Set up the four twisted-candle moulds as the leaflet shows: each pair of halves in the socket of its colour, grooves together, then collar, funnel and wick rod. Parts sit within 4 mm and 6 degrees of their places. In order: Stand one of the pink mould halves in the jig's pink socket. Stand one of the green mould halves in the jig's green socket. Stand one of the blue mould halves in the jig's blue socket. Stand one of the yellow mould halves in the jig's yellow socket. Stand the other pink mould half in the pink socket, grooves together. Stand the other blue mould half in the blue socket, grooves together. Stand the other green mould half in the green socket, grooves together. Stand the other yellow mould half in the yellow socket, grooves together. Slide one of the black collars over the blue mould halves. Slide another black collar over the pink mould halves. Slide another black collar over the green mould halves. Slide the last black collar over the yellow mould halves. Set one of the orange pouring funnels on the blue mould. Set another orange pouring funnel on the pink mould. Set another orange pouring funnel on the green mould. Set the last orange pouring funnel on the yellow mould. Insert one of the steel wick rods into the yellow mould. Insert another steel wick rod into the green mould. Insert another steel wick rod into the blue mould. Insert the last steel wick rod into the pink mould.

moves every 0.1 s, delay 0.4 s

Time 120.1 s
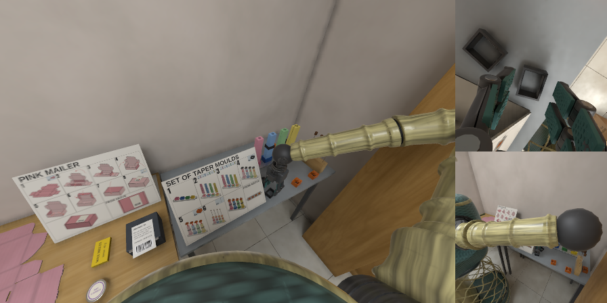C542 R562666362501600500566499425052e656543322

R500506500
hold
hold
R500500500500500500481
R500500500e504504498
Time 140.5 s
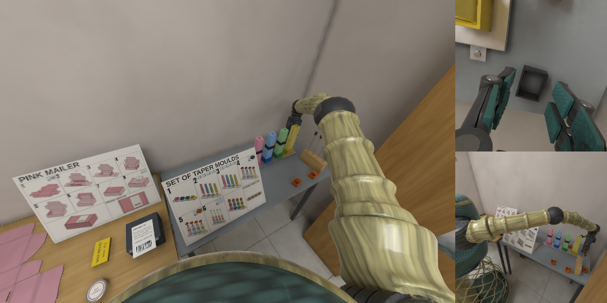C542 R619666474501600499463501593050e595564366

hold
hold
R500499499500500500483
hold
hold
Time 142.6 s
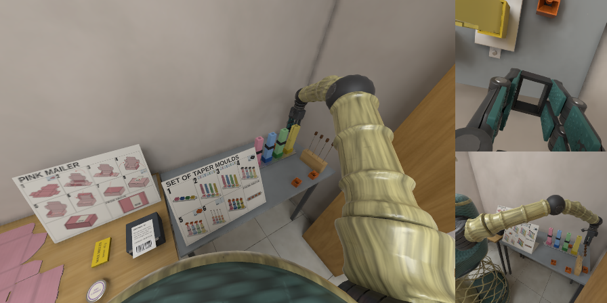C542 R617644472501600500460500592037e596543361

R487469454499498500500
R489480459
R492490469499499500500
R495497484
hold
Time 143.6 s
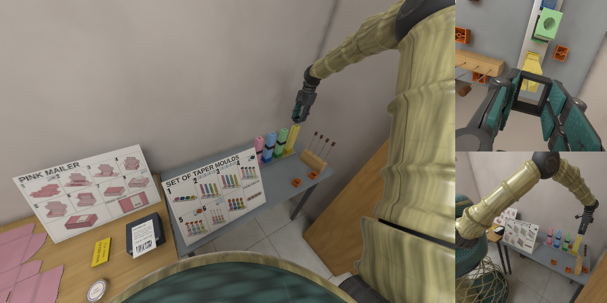C542 R609611444501600500454500589037e597499338

R500517500e497506506
R499513500
R499510499
R499510499
R500514500
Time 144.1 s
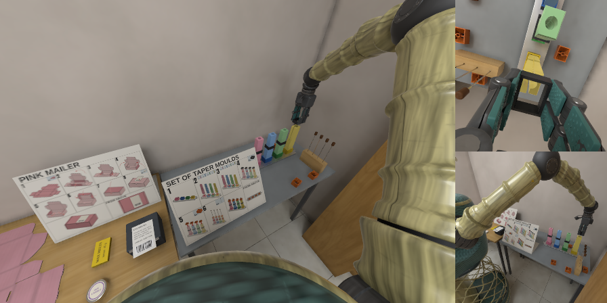C542 R609614444501600499454501589037e598500339

R500521500
R500532500
R500537500
R499537500
R499533500
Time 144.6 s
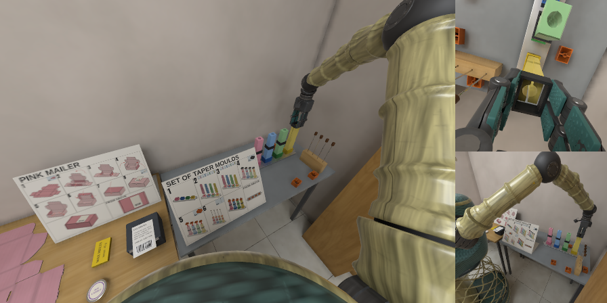C542 R609620445501600499454501589037e597503342

R500524500
R500515499
R499506499
hold
hold
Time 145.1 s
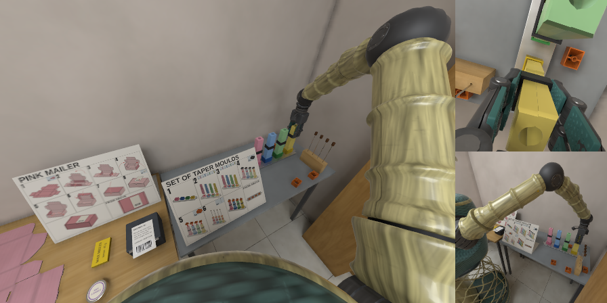C542 R609640444501600499454501589037e598512347

hold
R500499500500500500512
hold
hold
hold
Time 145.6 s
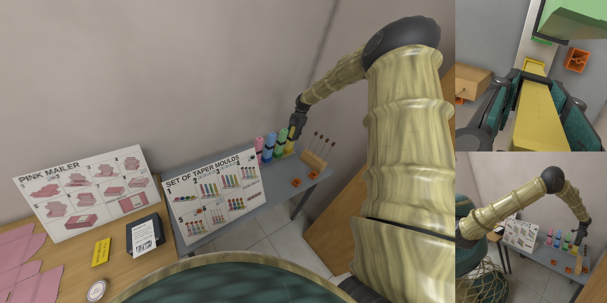C542 R609644444501600500454501589037e598515348

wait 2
R500488499500500500509
R499474499
R499457499
R500449500e495475485
R502455500e495479487
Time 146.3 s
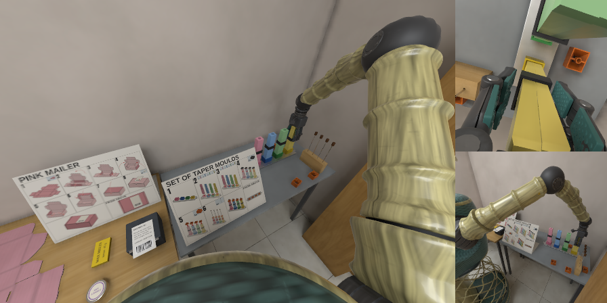C542 R609644444501600499454501589049e598515348

R506467500e501487490
R522479500
R539486499
R550495497500499500500
R555503495
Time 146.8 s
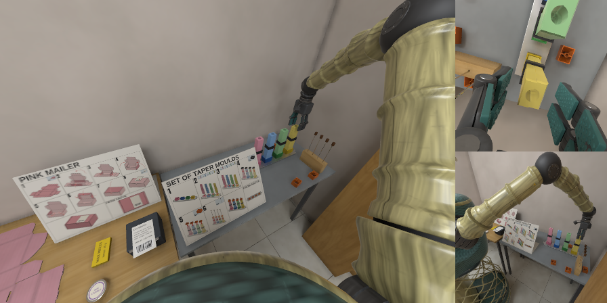C542 R610622445501600500454500589058e598504342

R553515491500499500500
R549526488500499500500
R541537485500499499500
R532544483500498499500
R523549482
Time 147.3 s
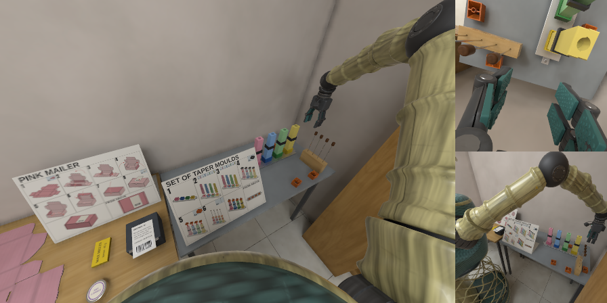C542 R633618443500600500453501588058e609506338

R516551480500499500500
R508551478500499500500e511516502
R501548476e507513502
R495537479e503507501
R492524484e501503501
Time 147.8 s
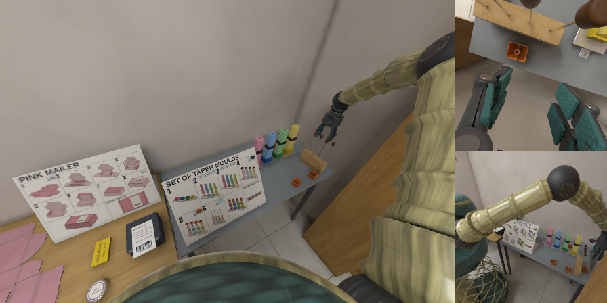C542 R652641434500600499451501587058e623517337

R494510491501499500500
hold
R499499500500500500500
R499499500
R499500500
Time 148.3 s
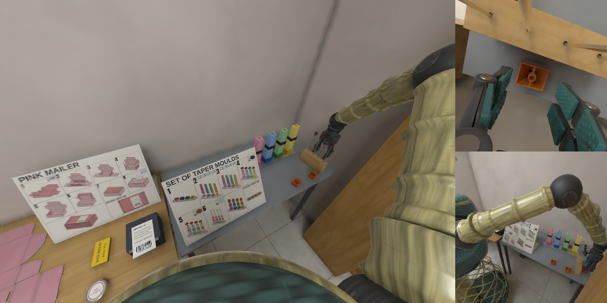C542 R652662424500600499450501586058e627523338

R500507500
R500514500
R500519500
R500520500
R500516500
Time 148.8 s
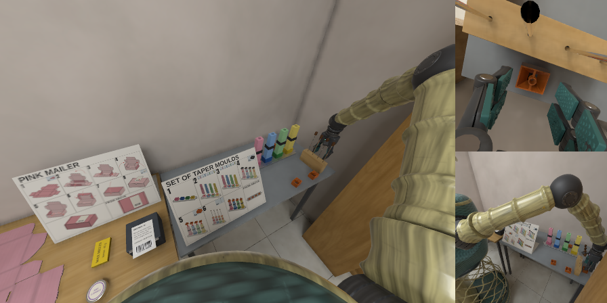C542 R652663423500600500449500586058e627523338

R499511499
R499505499
hold
hold
R499499500500500500481
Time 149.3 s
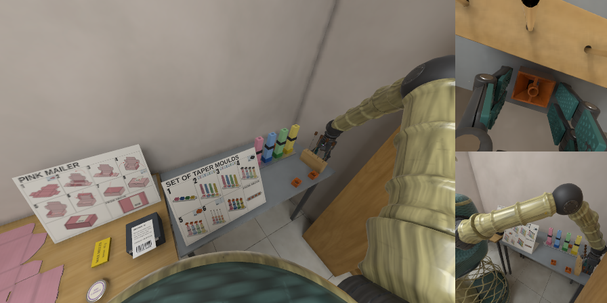C542 R652673424500600499449501586058e628530341

hold
hold
hold
hold
hold
R500499499500500500494
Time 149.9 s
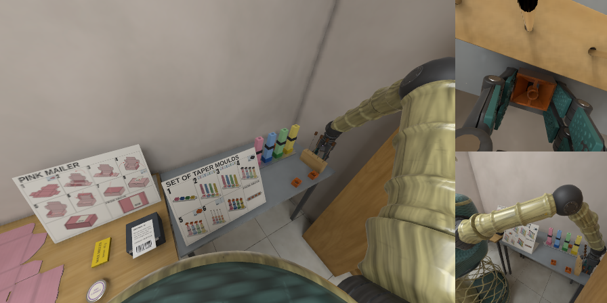C542 R652674423500600499449501586043e628531341

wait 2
R499499500
hold
R499493502500501500500
R500483504500502500500
R500470512500506499500
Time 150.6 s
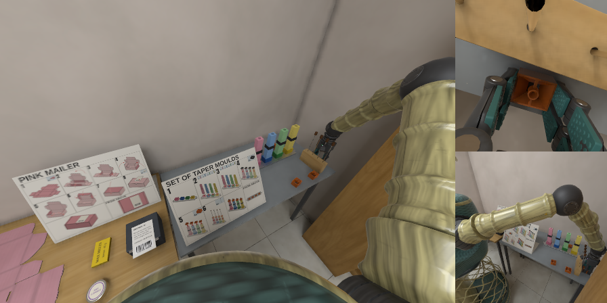C542 R652674423500600499449500586043e628531341

R499459524500512499500
R496452533500517500500e478489509
R492450534500519500500
R487448531500521500500
R482446525500523500500
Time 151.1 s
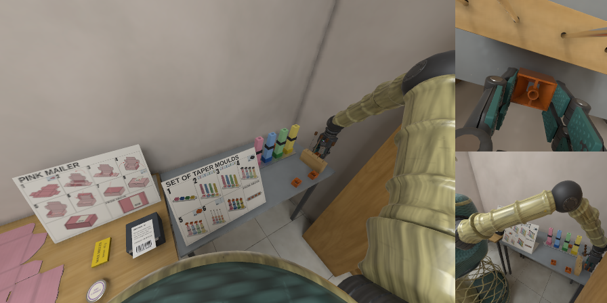C542 R652664428500600500456500590043e626528341

R475446517500525500500
R467447507500525500500
R460452497500526500500
R456457488500527500500
R452465482499526500500e455460487
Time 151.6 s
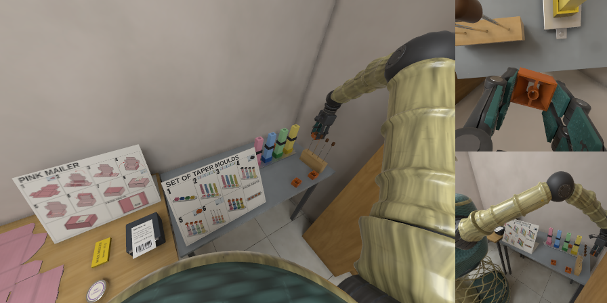C542 R647639443500600500490501599043e613520345

R449473477499526500500
R446480475499526500500
R444486474499525500500
R442492476499523501500
R441498480500522501500e447483489
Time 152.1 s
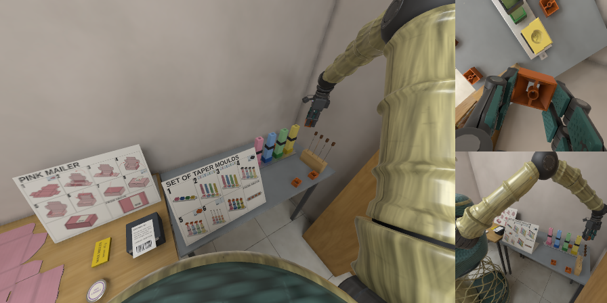C542 R623613439500600500544500590043e593499340

R441502483500520500500
R440504485499518500500
R447505488499514501500
R460505492500508501500
R475504495500504501500
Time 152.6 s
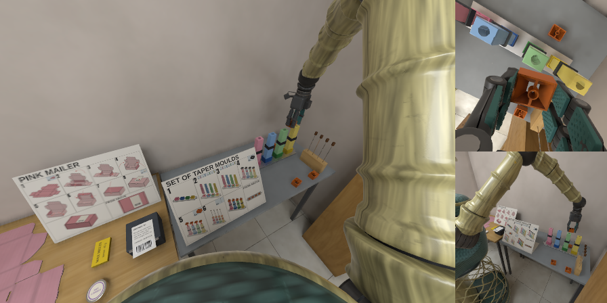C542 R595608428500600500576499564043e565484332

hold
R498500500
hold
hold
R500506499
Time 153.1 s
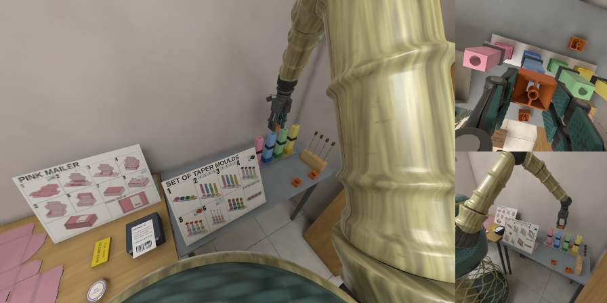C542 R570610422500600500589500545043e546481328

R500513499500500499500
R500515500
R499513500e496506506
R499510499
R500509500
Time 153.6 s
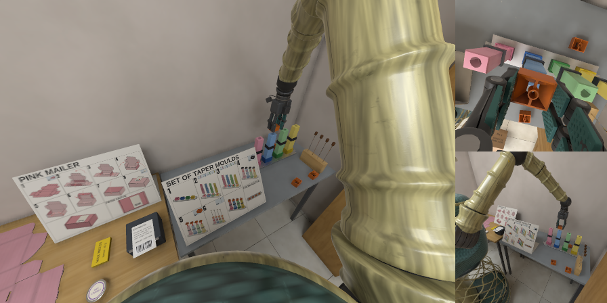C542 R570611422500600500589500546043e546482329

R500509500
R500509500
R499506500
hold
hold
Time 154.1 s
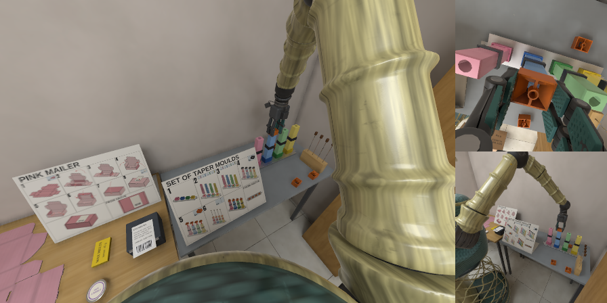C542 R570619422501600500589499545043e545485332

R500500499500500500513
hold
hold
hold
hold
hold
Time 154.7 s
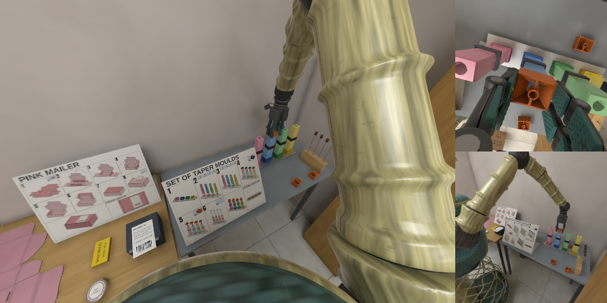C542 R570621422501600500589499545044e545486333

R502495495
R507493487500499500500
R515500474500498500500
R522511463500497500500
R527521458500496500500e521490491
R529527458499495500500
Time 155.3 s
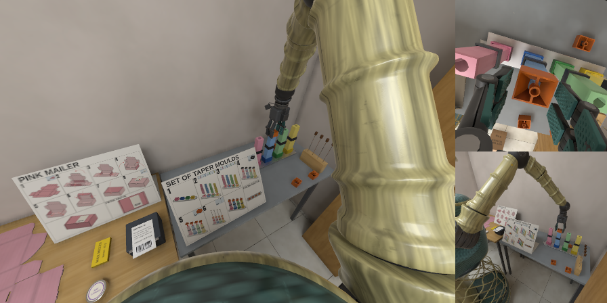C542 R571620420501600500589499546057e545485332

R529532461499495500500
R529536465500494500500
R528540468500494500500
R527542471499495500500
R525544473500496500500
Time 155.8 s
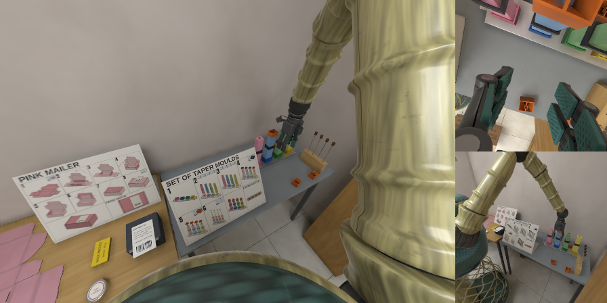C542 R584629400501600500585500552057e556480327

R523543475500496499500
R517535480500497499500
R511525486
R505512493
hold
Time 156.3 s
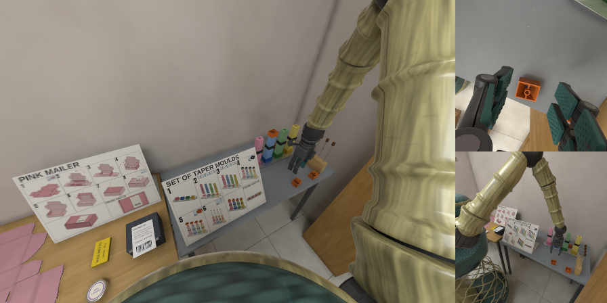C542 R599653383500600500580500560057e576486332

hold
hold
R500508500
R500516500
R500520500
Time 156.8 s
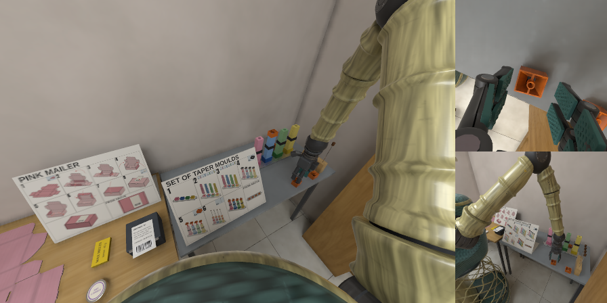C542 R603662378501600500579500562057e584493337

R499519500
R499516500
R499512499
R500506499
hold
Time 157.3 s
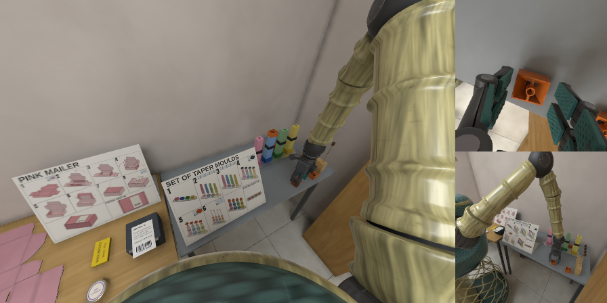C542 R603669378501600499579500562057e585497340

hold
R499499500500500500483
hold
R500500500
hold
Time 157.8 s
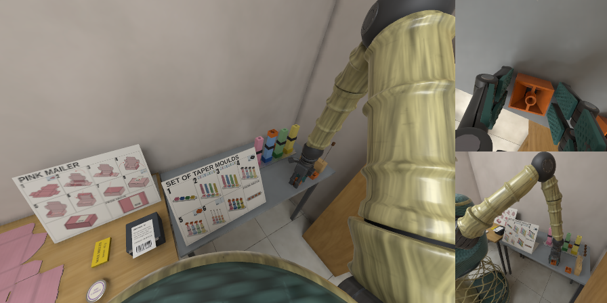C542 R603673378501600500579500562057e587501343

hold
R500500500500500500494
hold
hold
hold
hold
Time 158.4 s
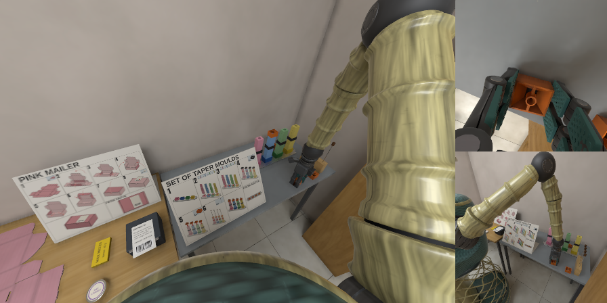C542 R603673378501600500579500562044e587501343

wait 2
R498488501e493491495
R494474502e486481489
R483460506500501500500e476472483
R472453510500503500500e465468480
R465451513499504500500e457469479
R462453515499504500500e456473479
R461455516500504500500e457476479
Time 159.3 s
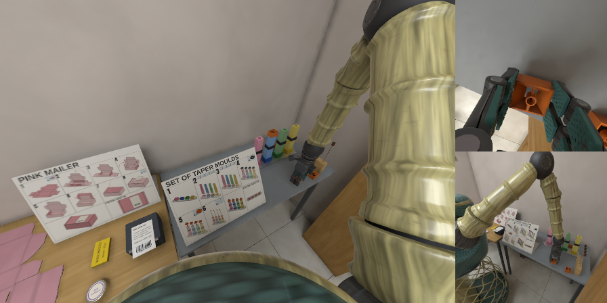C542 R602668379501600500579500562044e584497340

R461456517500504500500e459479478
R460457519500504501500e460483479
R459458520500504501500e461487481
R460460524500504500500e464491484
R461463528500504500500e467497489
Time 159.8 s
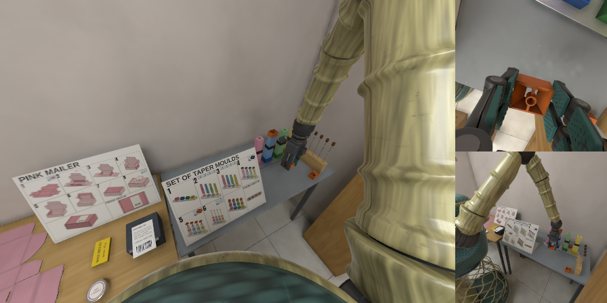C542 R584642386501600500583499556044e562481329

R462468534500504501500e470502495
R465473537500503501500e475507502
R473481532500502500500e483508505
R481487524e490507505
R491494512e496504504
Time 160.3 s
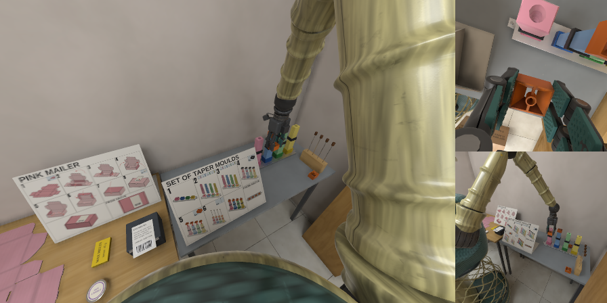C542 R562620399501600500587499550044e540475319

R497498504
R500500500
hold
hold
hold
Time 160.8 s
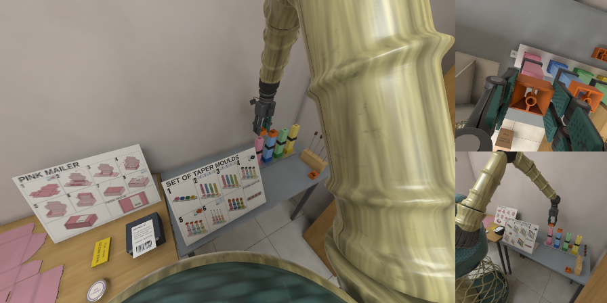C542 R549610413501600499589499547044e531478321

R500507500
R500514500500501500500
R500515500
R500512500
R500510499
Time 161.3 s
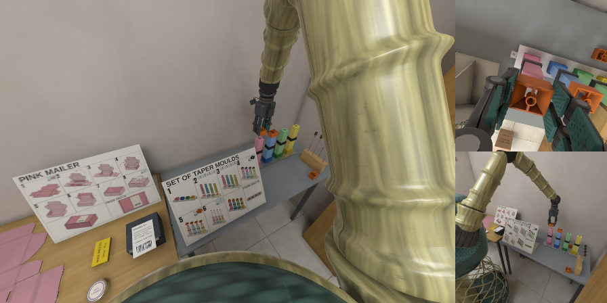C542 R549610414501600500589500547044e531478321

R499509500501500499500
R499509500
R499509500
R500505500
hold
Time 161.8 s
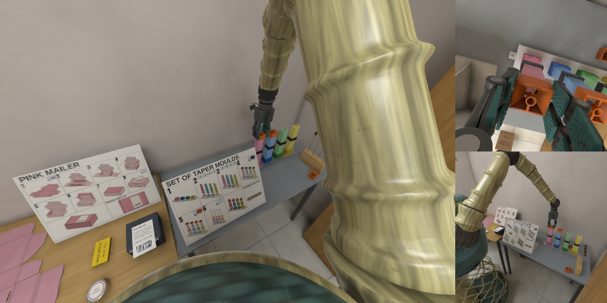C542 R549617414501600499589500546044e532481324

hold
hold
R500500499499500500512
hold
R500500500500500500500
hold
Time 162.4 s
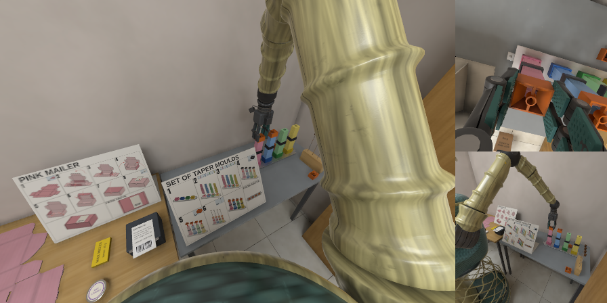C542 R549621414501600500589499546044e531482326

hold
hold
R502489499500502500500
R505479497500505500500
R515477491500508500500
R527482486500512500500e504488487
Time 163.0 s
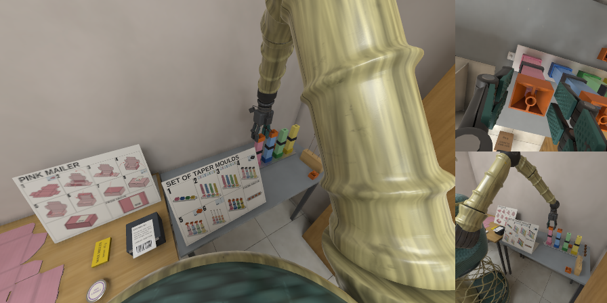C542 R549621414501600500589499546056e531482326

R540492481500516500500e508491491
R548502478500520500500e512495496
R551512478500523500500e514500504
R551519480500525500494e514505511
R549526483500526500500
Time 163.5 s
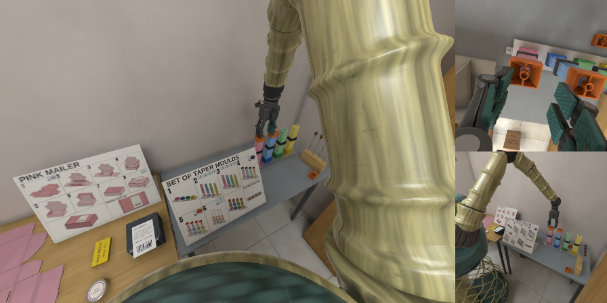C542 R556612410501600500594499534056e532478321

R547531485500527500500
R545534487499528500500
R543537490499528499500
R541539492500527499500e517527528
R541540493501526499500e520528528
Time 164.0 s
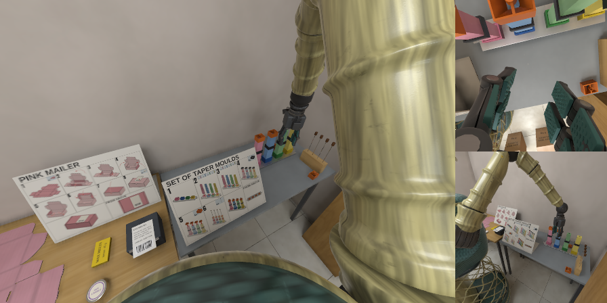C542 R583620399500600500600500491050e541478324

R542540494501525499500
R542540495500523499500
R542538496500521500500
R541534497501519500500
R534526498501514499500
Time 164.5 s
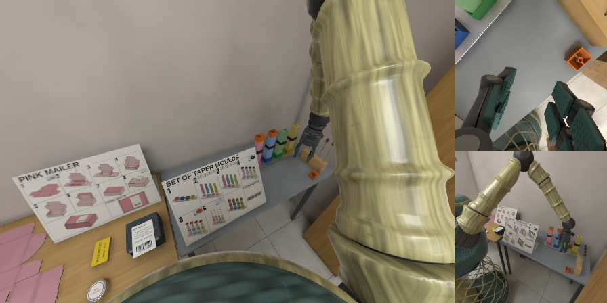C542 R607640393500600499581500442050e552491338

R524517500500508499500e514519511
R512507500500504499500e505510506
Re502502501
hold
hold
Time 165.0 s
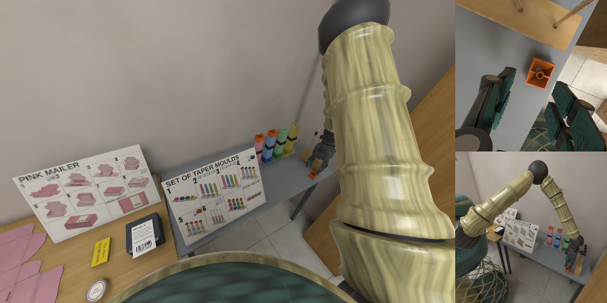C542 R629660392500600499554500416050e568507350

hold
hold
R499499500
hold
hold
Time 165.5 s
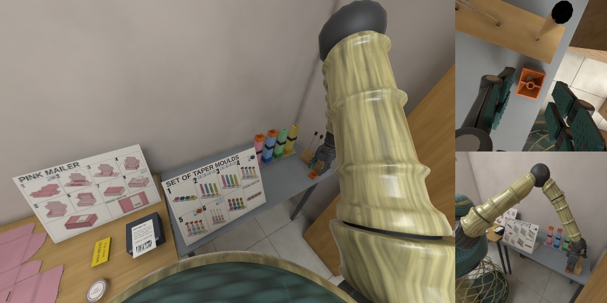C542 R633662392501600499551499414050e570509351

hold
R499507500
R499516500
R500520500
R500520499e507513507
R499516499e506512506
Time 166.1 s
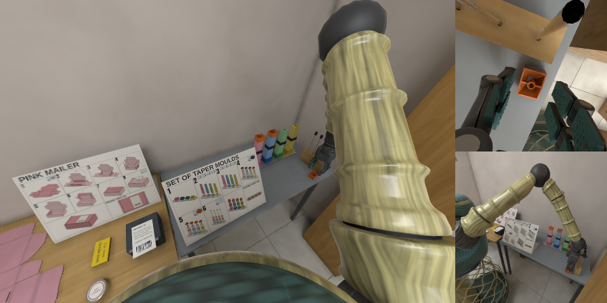C542 R632662392501600499551499414050e570509351

R499511500e505508504
R500506500e503504502
Re502502500
hold
R499499499500500500481
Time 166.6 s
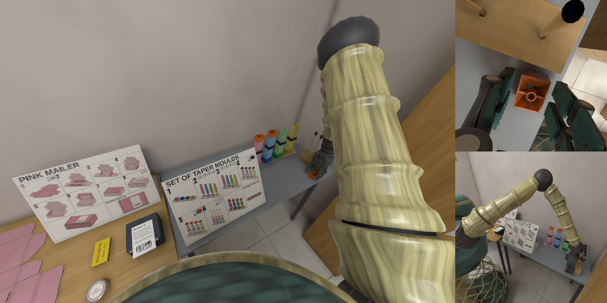C542 R632671392501600499551499414050e573515355

hold
hold
hold
hold
R500499500500500500494
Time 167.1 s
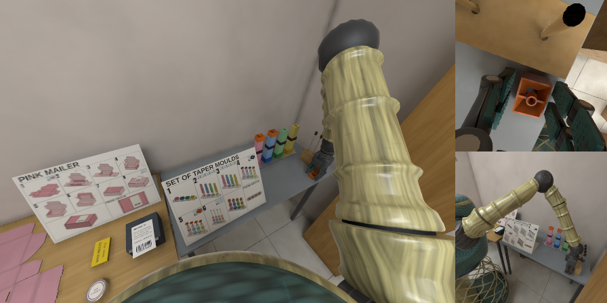C542 R632673392501600499551499414046e574516355

hold
hold
hold
R497489501
R493477503
R483465509e473481492
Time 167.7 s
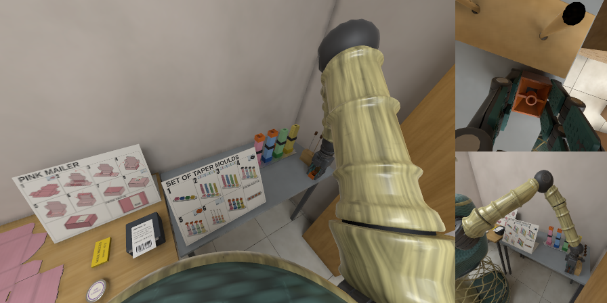C542 R632673392501600499551499414035e574516355

R475457515500501500500e461479491
R470453519e456480489
R469453521500501500500e458481487
R471453523e461484487
R472452525500501501500e465486487
